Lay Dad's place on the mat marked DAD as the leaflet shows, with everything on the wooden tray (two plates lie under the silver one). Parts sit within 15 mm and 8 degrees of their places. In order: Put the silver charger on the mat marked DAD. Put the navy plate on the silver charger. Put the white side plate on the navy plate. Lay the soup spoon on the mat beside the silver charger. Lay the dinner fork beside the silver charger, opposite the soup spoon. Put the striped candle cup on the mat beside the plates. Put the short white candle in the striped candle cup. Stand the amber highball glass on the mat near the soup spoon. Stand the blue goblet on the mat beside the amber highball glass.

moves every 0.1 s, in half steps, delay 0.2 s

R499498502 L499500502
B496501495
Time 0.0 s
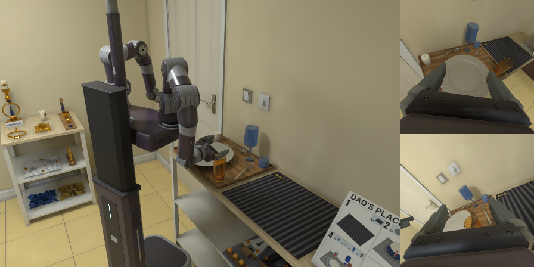C524 R527652557566506575567542438094e491580506 L483648652586551492492497400094e420555640

B486503482
R496498498 L496498498 B472506465
B459509450
B451511439
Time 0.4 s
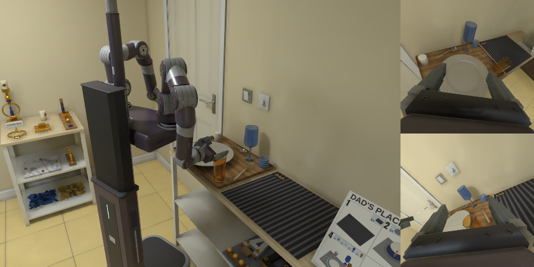C524 R523652549569507572563542435094e483580499 L484649647585551487487496401094e419555636

B446513432
B446513432
B451512438
B459510448
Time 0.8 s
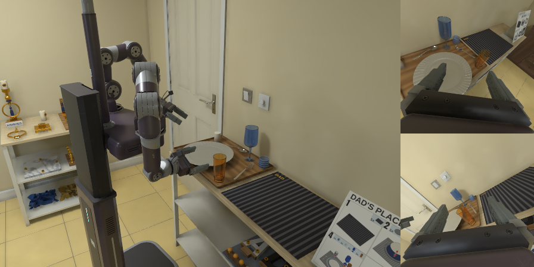C524 R498652516582506558550542424094e451580476 L478648620581551472469497405094e414555623

B470507462
B484503480
hold
hold
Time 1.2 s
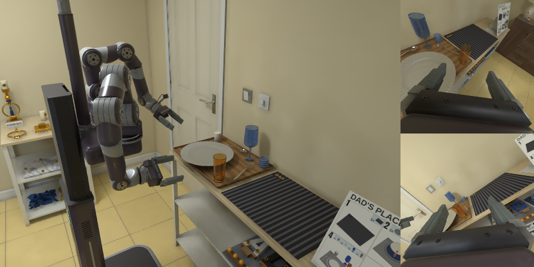C524 R480651500588506548541542419094e430580465 L472648605578551463458497409094e410555616

hold
hold
hold
hold
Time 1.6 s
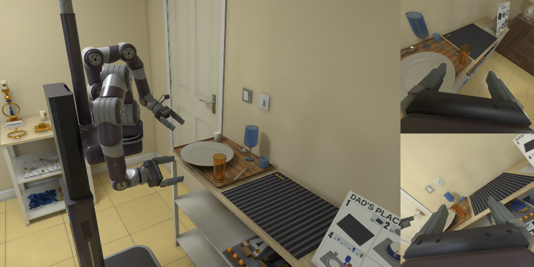C524 R482652501588507548541542419094e430580465 L474648606577551462458497409094e410555616

hold
hold
R504500502502500502460 L502500506
R510502503510500507460 L496500524500494500500
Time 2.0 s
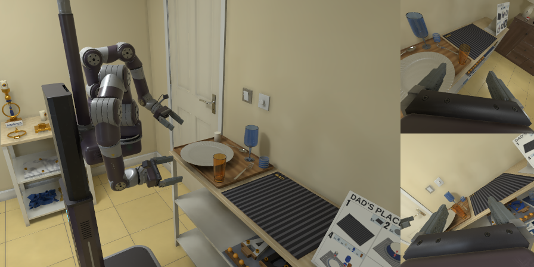C524 R481652500588506548541542419094e430580465 L473648605577551463458497409094e410555616

R518506501521500511460 L491500546500486500500
R528510502533500520470 L485500571500478500500
R538514504544500529500 L480498593500472500500
R547518511554500535500 L469500608500466500500
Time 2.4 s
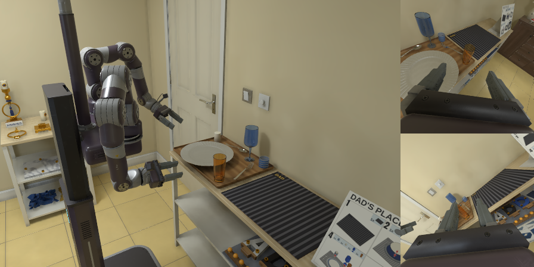C524 R485653501587507549537556426024e435581464 L471648614580551469466497406094e407555619

R555522515560502540500 L461500618500462500500
R557524522561502544500 L450500619500460500500
R557526526561504546500 L443500617500460500500
R554528533561504548500 L435500612502460502500
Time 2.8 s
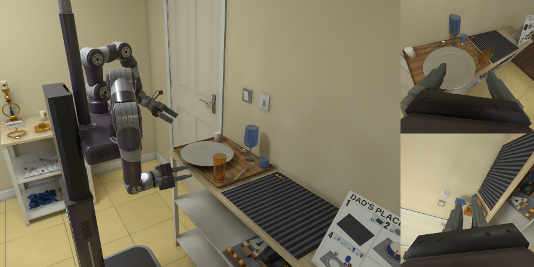C524 R496658503584510553517589457024e450584464 L464648637586551490491496400094e401555625

R552528539561504548500 L427500608502460502500
R547530547559506550500 L419500601500460500500
R545532553559508550500 L412500597500460500500
R540532561559508552500 L404500590500460500500
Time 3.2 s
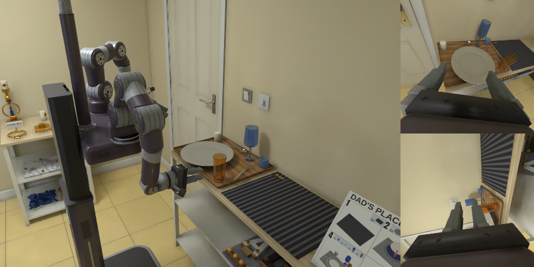C524 R507664511581515557482598500024e466588469 L449648659585551514519496402094e391555630

R536534566557508552500 L399500584500460502500
R532534572555510554500 L393500573500460502500
R525536578557510554500 L390500567502460500500
R517536585557512554500 L384500559502460500500
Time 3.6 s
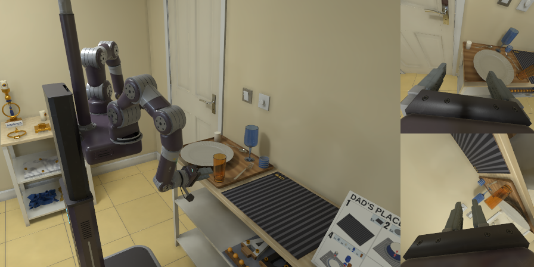C524 R516672525577520560449577539024e482592482 L428648676578551537545496411094e381555632

R510536591555512554500 L380500553500460502500
R502538596555514556500 L377500544500458502500
R496538600553514555500 L376500534500460500500
R485538603553516555500 L374500524500460500500
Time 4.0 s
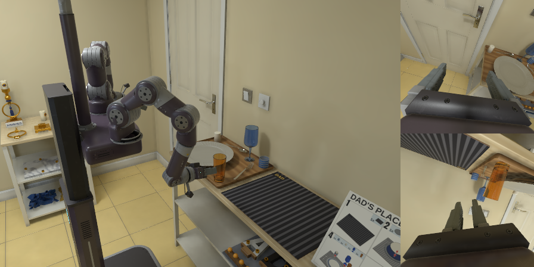C524 R518680544574525563432531567024e492599503 L404648687564551558568497427094e371555632

R477538605553518553500 L375500516500462502500
R467540606553518553500 L387500507500466502500
R459540608555518554500 L404498502500470500500
R451538605555518556500 L428498497500476500500
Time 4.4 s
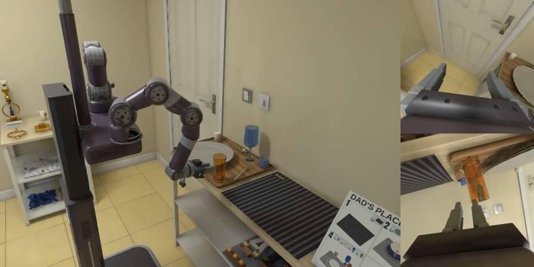C524 R515688565571529565440477576024e493605532 L379648690547551572585497447094e362555628

R445538603553518553500 L452498497500484502500
R436538598553518553500 L474500496
R430536594555518554500
R425532583555518552500
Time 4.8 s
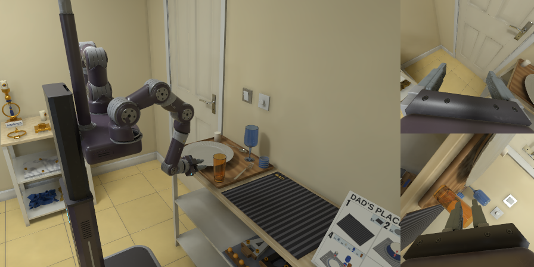C524 R504697587568530567468430564024e478613560 L368648690538551577591497458094e358555626

R425530573553516547500
R432526556545512543500
R441520540538510536500
R456512527528508526500
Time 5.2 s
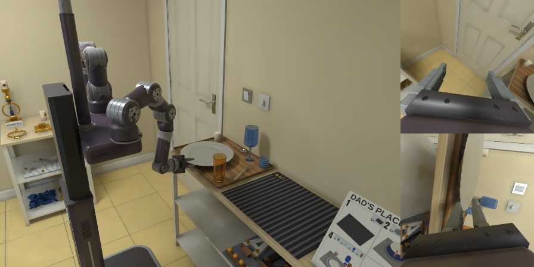C524 R489703603566528570502406535024e457620575 L368649690538551577591497458094e358555626

R471506518521504517500
R486502507
hold
R500500498500500500500
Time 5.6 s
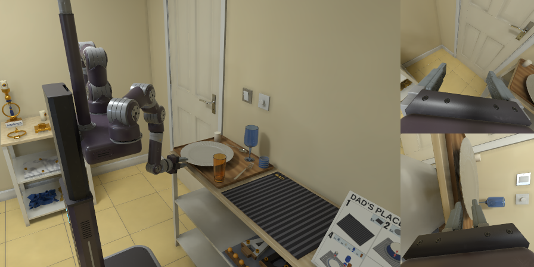C524 R482705607565526572517403519024e448623577 L368648690538551577591497458094e359555626

hold
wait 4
R502498496 L500496496
hold
hold
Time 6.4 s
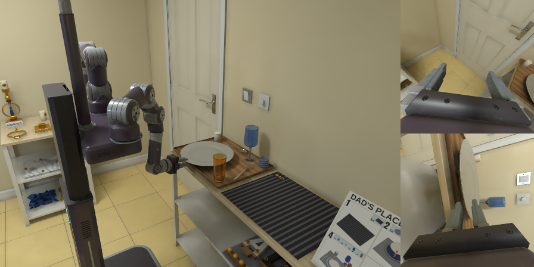C524 R482705607565526572517403519024e448623577 L368648690538551577591497458094e359555626

R500498498
hold
R502500500
R513510513
R526518526
R534520532
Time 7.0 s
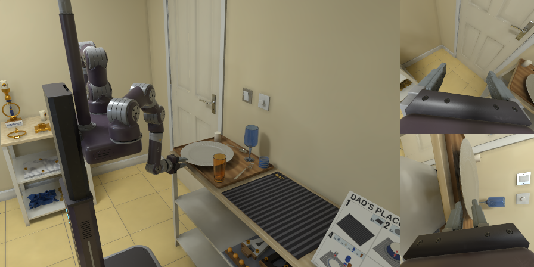C524 R482706608565526572517403519024e449623577 L368648690538551577591497458094e359555626

R534514534
R528508528
R521506519
R509502509
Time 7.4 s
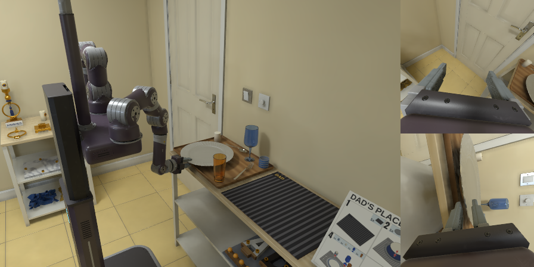C524 R489709615565525572517403519024e453626576 L368648690538551577591497458094e359555626

R504500502
hold
hold
R498498498500500500476
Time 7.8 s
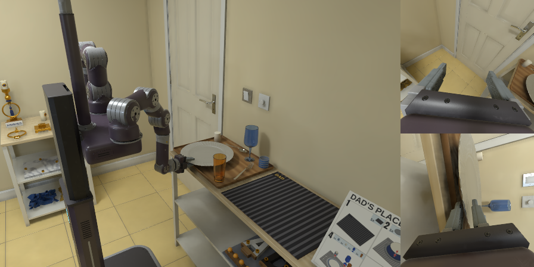C524 R491710617565526572517403519024e454626576 L368648690538551577591497458094e359555626

hold
hold
hold
hold
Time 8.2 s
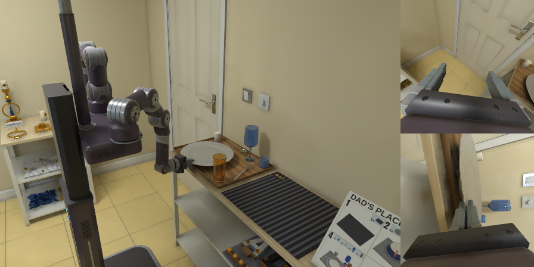C524 R491710617565525572516403519007e454627576 L368648690538551577591497458094e359555626

hold
R502482500504500498500
R502462500510500493500
R504442500513500489500
R502432500513500489500
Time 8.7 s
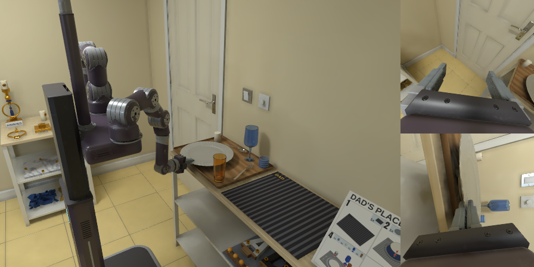C524 R491708617565524572515403518007e454625576 L368648690538551577591497458094e359555626

R500422500
R500414500508500495500
R502412500
R504412496506500494500
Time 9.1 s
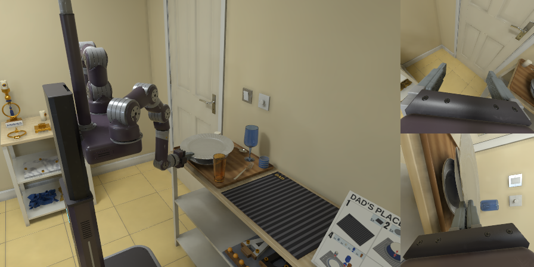C524 R491695617566517573511402513007e454614578 L368648690538551577591497458094e359555626

R509408489506502494500 L500496496
R517408479e518430497 Le500500498
R531416460504504496500
R544426441504508496500
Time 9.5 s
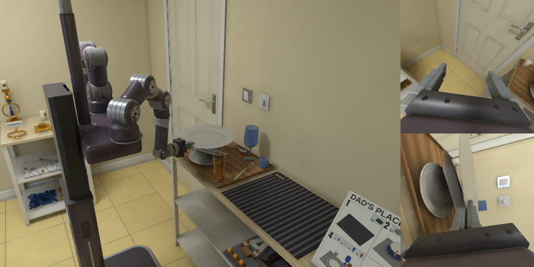C524 R492677615566515573510401511007e457598578 L368648690538551577591497458094e359554626

R555442423502512496500
R564454414502512496500
R566468408502514496500
R568480406502516498500
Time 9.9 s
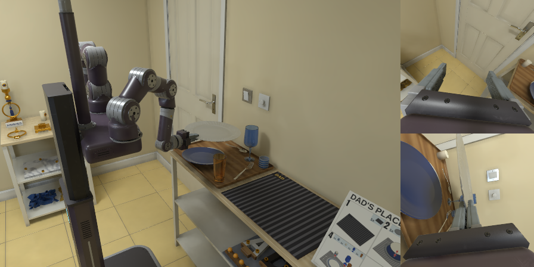C524 R501664603570514570510401510007e469587569 L368648690538551577591497458094e359555626

R566490406502516498500
R566496404502514498500
R566502402502516498500
R566506404502518496500
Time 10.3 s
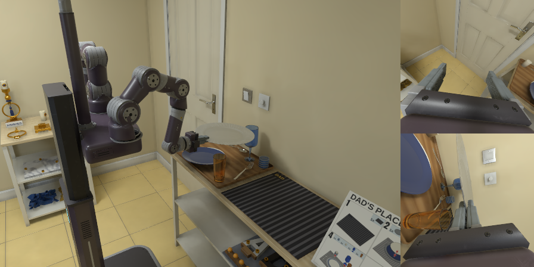C524 R515660584576513564510401509007e483585552 L368648690538551577591497458094e359555626

R566510404500516496500
R564514404500514498500
R564516406502514498500
R562518408502514498500
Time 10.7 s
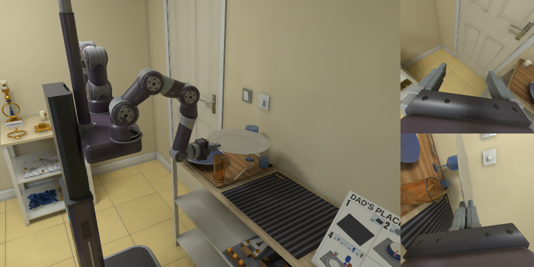C524 R529662565582513556510401507007e493588532 L368648690538551577591497458094e359555626

R562522408500514498500
R560526410500512498500
R560532412500510498500
R560534412500508498500
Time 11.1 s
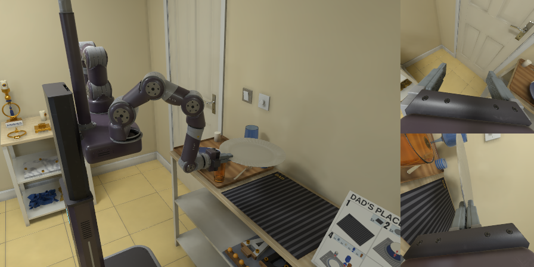C524 R543668546587513548511401506007e497592515 L368648690538551577591497458094e359555626

R558536413500508500500
R557536415500508500500
R557538417502508498500
R553540419
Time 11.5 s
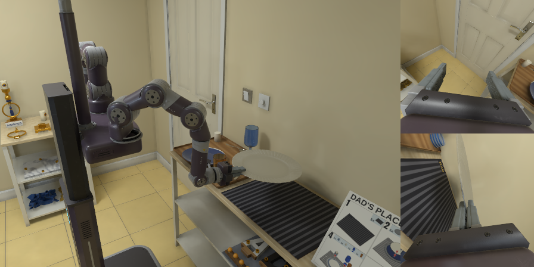C524 R556676527589513544512401506007e498600501 L369648690538551577591497458094e359555626

R544544433500504500500
R533548448
R520554471500502500500
R509554489498502502500
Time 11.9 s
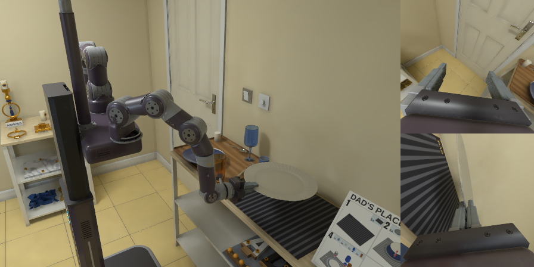C524 R567685512590514542512401506007e497613492 L369648690538551577591497458094e359555626

R502552500498502502500
R498552504500502502500
R496554506500500504500
R498552504
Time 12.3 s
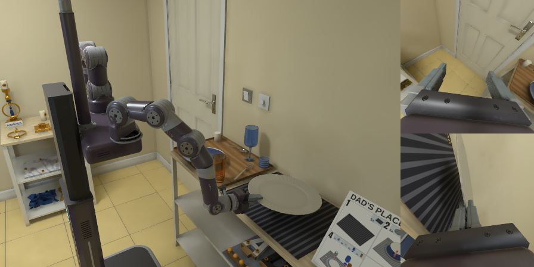C524 R569697509590516541514401507007e494624492 L369648690538551577591497458094e359554626

R500550502500500502500
R498546502500502502500
R498536504498500504500
R498526504498500506500
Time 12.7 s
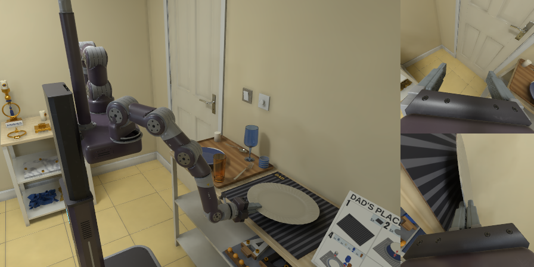C524 R569709509589519541518402508007e491635493 L369648690538551577591497458094e359554626

R498516502
hold
hold
hold
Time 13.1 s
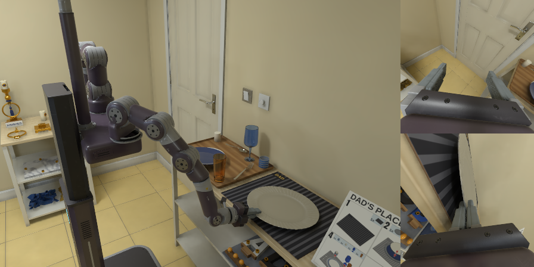C524 R569714509589522541520403509007e490638494 L368648690538551577591497458094e359555626

R498502502498500506500
R498504502496500508500
R498502502496498506500
hold
hold
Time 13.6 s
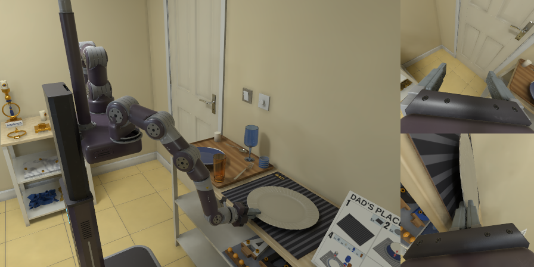C524 R568715509588526540524403511007e491636494 L368648690538551577591497458094e359555626

R500498500500500500517
hold
hold
hold
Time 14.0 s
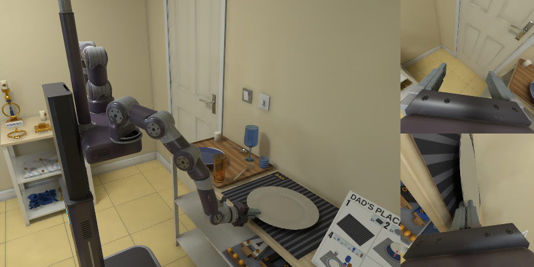C524 R569715509588527540524404512024e491636494 L368648690538551577591497458094e359555626

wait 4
R498498502
hold
hold
hold
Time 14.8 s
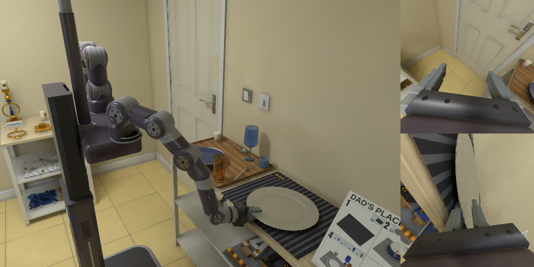C524 R569715509588527540524404512024e491636494 L369648690538551577591497458094e359555626

R500498502495500512500
R502500502490500525500
R502502500484500535500
R500504500482500537500
R492502498484500533500
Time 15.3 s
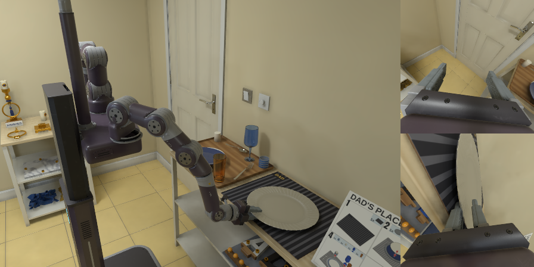C524 R569715510584539539535408516024e496627495 L368648690538551577591497458094e359555626

R484500495488500525500
R475498490495500516500
R465496486
R454488491
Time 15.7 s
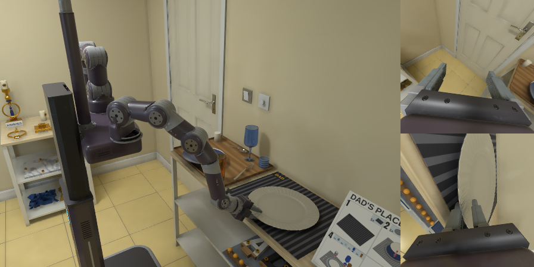C524 R567716509574559534553419525024e499617495 L369648690538551577591497458094e359555626

R448482505500500500504
R444484535500500498500
R440488566
R432490592502498496500
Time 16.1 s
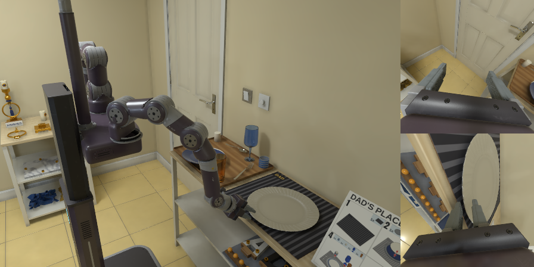C524 R557713508573560533555420525028e498611494 L368648690538551577591497458094e359555626

R423488607
R419486613502496496500
R417486613502494496500
R417486615502490496500
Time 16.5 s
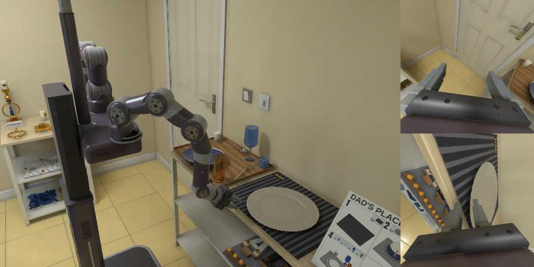C524 R542711527574558534553419525028e498608509 L368648690538551577591497458094e359554626

R415488615504488496500
R414488617504488496500
R415486615504486496500
R414486617502484496500
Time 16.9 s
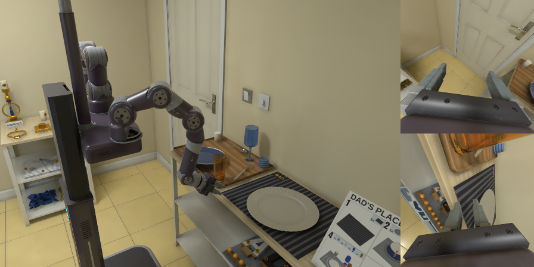C524 R525708551572556540550417527028e493608533 L368648690538551577591497458094e359554626

R413488615502482496500
R415486613504482496500
R415486613504482496500
R415486611504484496500
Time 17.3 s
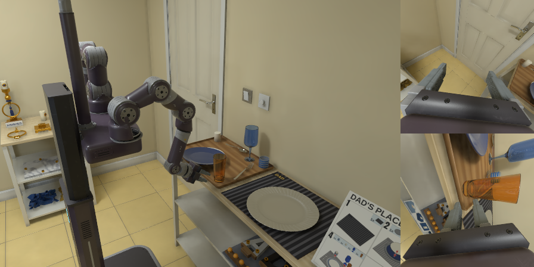C524 R507706575569554548544416531028e477607560 L368648690537551577591497458094e359554626

R417486607504484498500
R426488596502486498500e408490568
R437490578502490498500
R454494555502494500500
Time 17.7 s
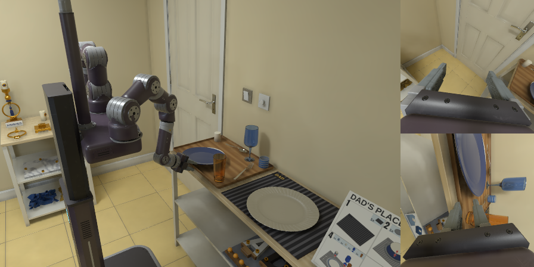C524 R490703598565551557538414534028e456605577 L368648690538551577591497458094e359555626

R470492538502496500500
R485496519
hold
R500500500500498500500
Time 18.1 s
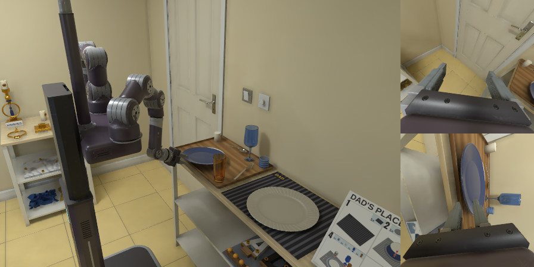C524 R481702609563550560536413535028e447604582 L368648690538551577591497458094e359555625

hold
hold
hold
hold
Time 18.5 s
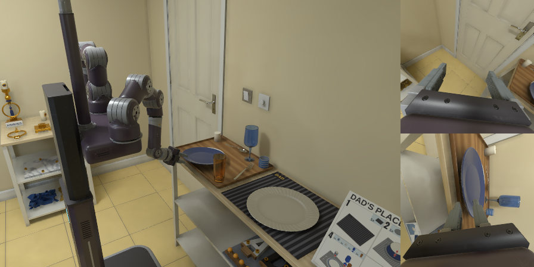C524 R481702609562550560536413535028e447604582 L368648690538551577591497458094e359555625

R502498496
hold
R502500496
hold
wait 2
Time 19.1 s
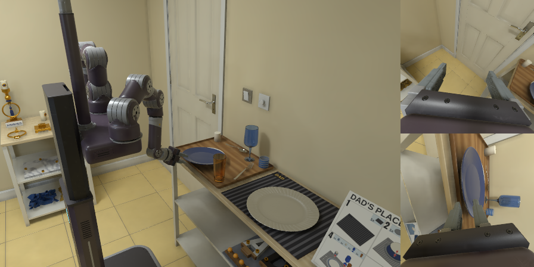C524 R481702609562550560536413535028e447604582 L368648690538551577591497458094e359555626

R511508509 Le496500506
R523520519
R530526526
R532524528
R527520524
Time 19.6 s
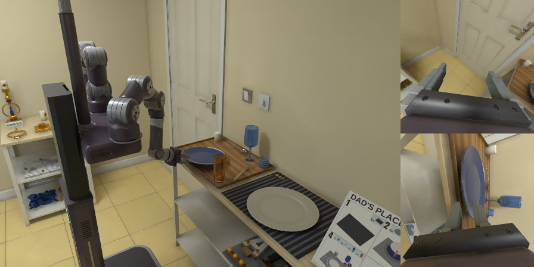C524 R484705612563550560536413535028e450608581 L368648690538551577591497458094e359554626

R521516517
R517514515
R517512515
R517510515
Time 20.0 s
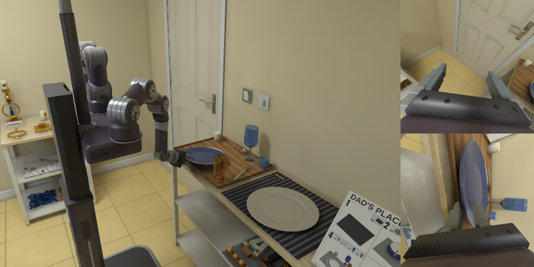C524 R490709617563550560536413535028e454612581 L368648690538551577591497458094e359554626

R513510511
R508506504
hold
R504502502500500500472
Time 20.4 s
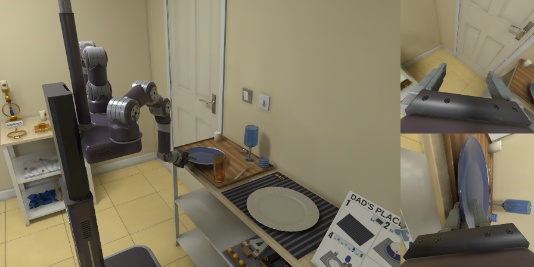C524 R493712620562550560536413535027e455614581 L368648690538551577591497458094e359554626

hold
hold
hold
hold
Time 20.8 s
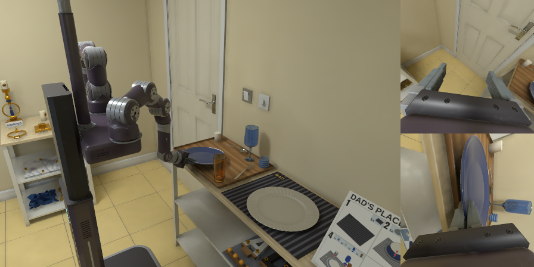C524 R493712621563549560535413535009e455615580 L368648690538551577591497458094e358554626

hold
R502486498506502496500
R502470500515502489500
R504450502521502483500
